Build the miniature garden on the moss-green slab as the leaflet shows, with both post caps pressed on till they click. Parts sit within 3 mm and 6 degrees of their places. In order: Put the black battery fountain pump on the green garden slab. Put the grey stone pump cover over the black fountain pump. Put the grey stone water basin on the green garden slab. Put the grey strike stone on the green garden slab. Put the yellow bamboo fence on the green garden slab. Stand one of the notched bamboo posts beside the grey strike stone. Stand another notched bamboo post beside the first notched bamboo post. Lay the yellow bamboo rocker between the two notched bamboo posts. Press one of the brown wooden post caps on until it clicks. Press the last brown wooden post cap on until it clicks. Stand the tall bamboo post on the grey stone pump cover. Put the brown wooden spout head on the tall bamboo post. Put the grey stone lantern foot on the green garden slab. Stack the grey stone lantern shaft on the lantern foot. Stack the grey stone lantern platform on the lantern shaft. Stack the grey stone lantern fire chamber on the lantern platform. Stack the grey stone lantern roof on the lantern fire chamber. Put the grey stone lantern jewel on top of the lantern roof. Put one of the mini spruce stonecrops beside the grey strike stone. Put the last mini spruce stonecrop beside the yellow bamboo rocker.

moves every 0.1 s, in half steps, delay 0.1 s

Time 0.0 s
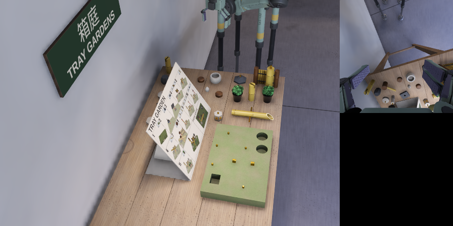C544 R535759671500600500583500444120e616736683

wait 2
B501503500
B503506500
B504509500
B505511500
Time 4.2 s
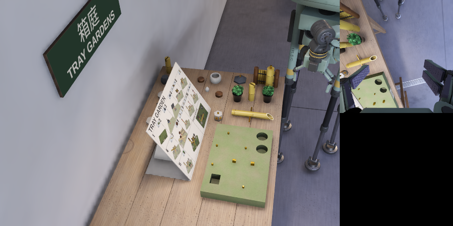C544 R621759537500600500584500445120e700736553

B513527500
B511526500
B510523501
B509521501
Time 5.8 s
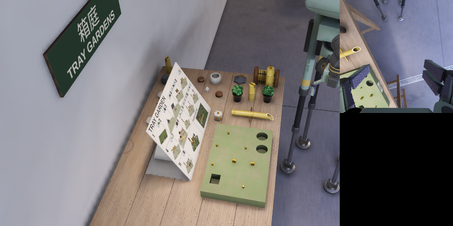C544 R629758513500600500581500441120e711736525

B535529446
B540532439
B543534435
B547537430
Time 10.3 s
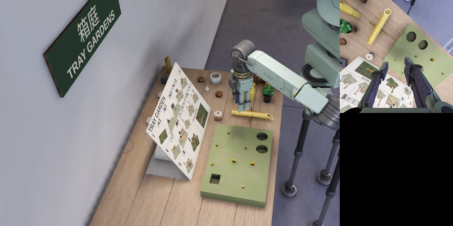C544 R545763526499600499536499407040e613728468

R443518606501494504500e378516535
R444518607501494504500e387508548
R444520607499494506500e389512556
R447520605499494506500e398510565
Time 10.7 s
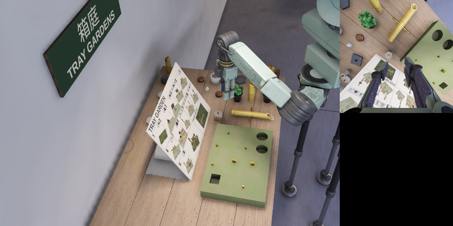C544 R533767550497600498540499408040e587730477

R447518605501496504500e407508573
R446518606501496504500e408518580
R444518607499494506500e417514588
R443520603498494504500
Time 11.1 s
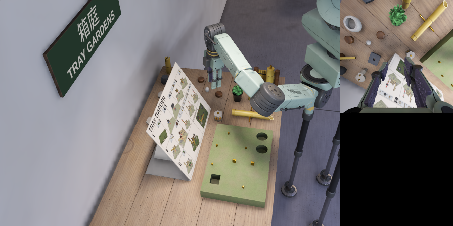C544 R522771573495600497543500410040e565732494

R435518602500494503500
R428518592501496504500
R413522581499496506500
R404522565499496506500
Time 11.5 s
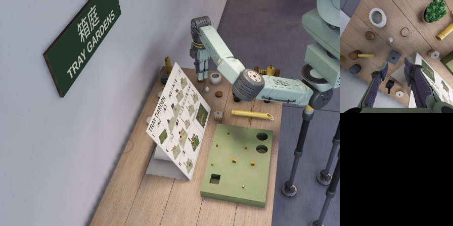C544 R508775595493600496547499412040e552733516

R393520551501496504500
R388520532
R385522506
R390524480
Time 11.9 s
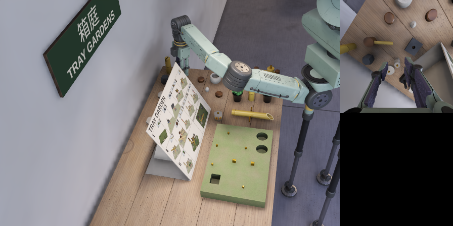C544 R485780605493600495549499413040e544738536

R406524444
R425524417
R445520404
R462518403
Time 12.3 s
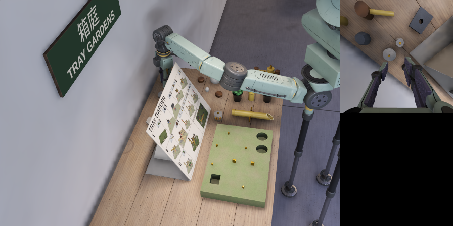C544 R466785593492600496549500413040e542744544

R479514425
R489508450
R493502475
hold
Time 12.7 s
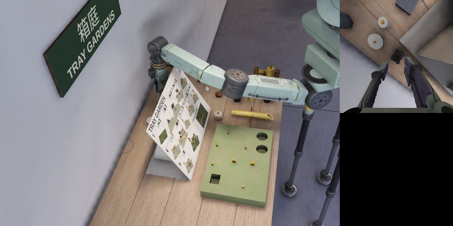C544 R462787578491600496549501413040e542746534

hold
hold
hold
R500512500498484501500
R500522500498468501482
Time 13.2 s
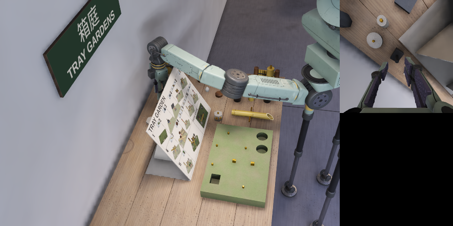C544 R461787578491600495550500413040e542746534

R499526498500464500500
R500524497500468500500
R500514497500482500500
R500504500500494500500
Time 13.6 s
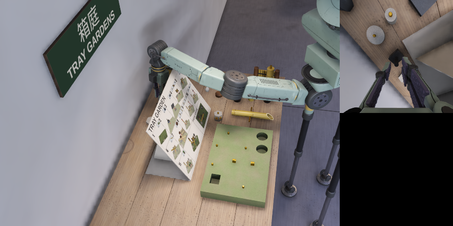C544 R461793578492599493569500428023e541748534

hold
R500500500
hold
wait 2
Re501492502
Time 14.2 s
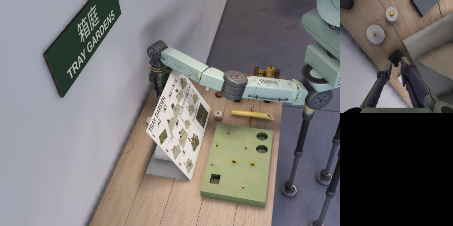C544 R461793578493599493570500429022e541748534

Re505476506
Re510464510
Re511462511
Re511466514
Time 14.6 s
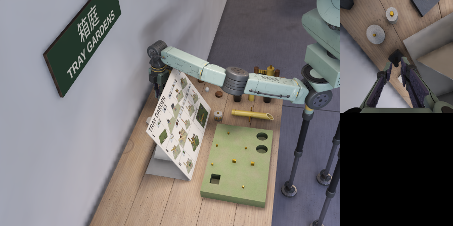C544 R461793578493599493570500429022e542743535

R500500500e511468517
Re511470517
Re509472518
Re510474520
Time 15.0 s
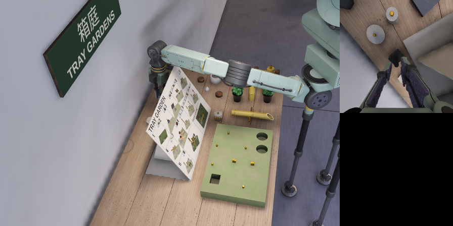C544 R461793578493599493570500429022e545736539

Re509480518
hold
hold
hold
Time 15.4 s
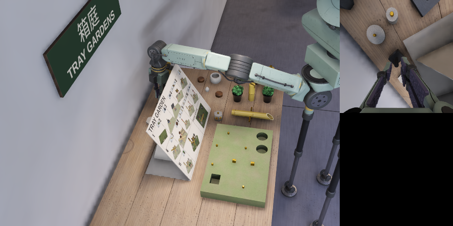C544 R461793578492599493570500428022e547732542

R499510498
R500522500
R500526500e493512488
R500524500e492514486
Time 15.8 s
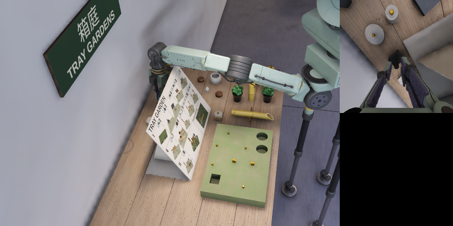C544 R461796578493599493570500429022e546733541

R500514500e495510491
R500504500
hold
R500500500500500500478
hold
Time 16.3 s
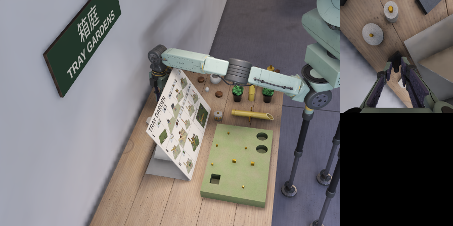C544 R461798578492599493570500429022e545735539

hold
hold
hold
hold
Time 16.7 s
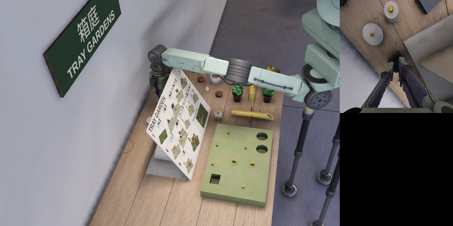C544 R461798578492599493570500429010e545735539

hold
hold
hold
hold
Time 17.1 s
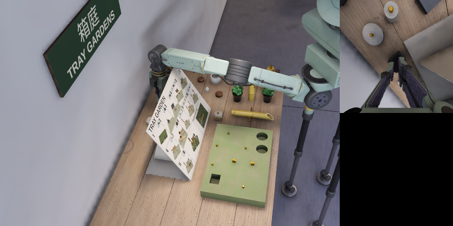C544 R461798578492599493570500429009e546735539

R500484500
R502464503e496504501
R505436516e496506508
R508418532e495504527
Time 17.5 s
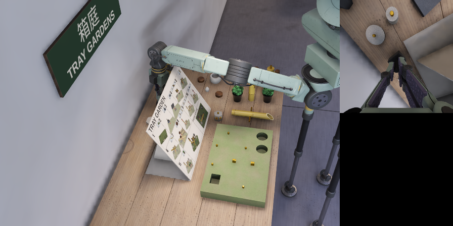C544 R461793578493599493570500429009e545735539

R515420562e499498554
R526434581
R546442578
R568444561
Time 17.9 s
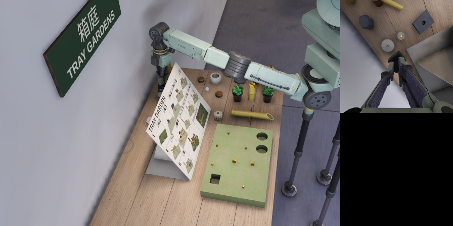C544 R466776592493599493570500429009e546735549

R587448530502496499500e519462450
R603448508502492499500e513478419
R607450487502486499500e510494409
R609448473502482499500e516494414
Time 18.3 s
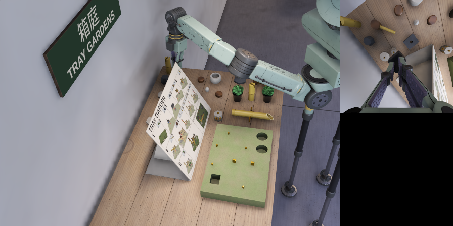C544 R486765598492599493573501431009e550727540

R598448456502478499500e519496421
R586448441502474499500e526492423
R557456420502472499500
R530470403502472499500
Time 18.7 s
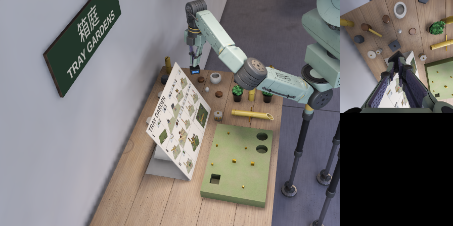C544 R506753587492599493584503445009e555725522

R518490390502468499500
R511504382502466499500
R512516379501466502500
R512524379501464502500
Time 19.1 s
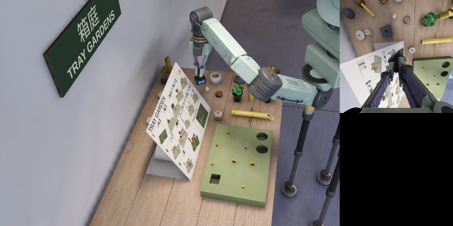C544 R509751563493599492594504467009e564724504

R510528383501464502500
R510528383501464502500
R511528382500462503500
R511528382500464503500
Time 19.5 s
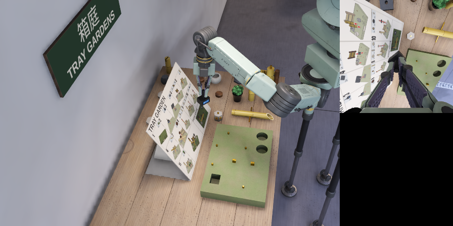C544 R511758536493599492600507494009e576727486

R511528385498466501500
R511528385498466501500
R511530382500464503500
R511528385500468503500
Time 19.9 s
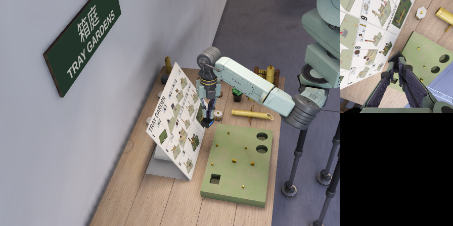C544 R513764510494599490597508521009e589732474

R511528382498470501500
R511528385498472501500
R511532387497474502500
R510538393497478502500e538518480
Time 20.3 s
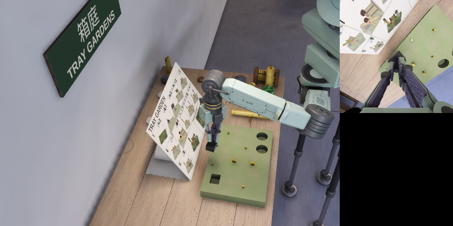C544 R515771485495599489590509542009e600736467

R509550404500482503500e536514484
R508560423500486503500
R505554451498492501500
R501540479
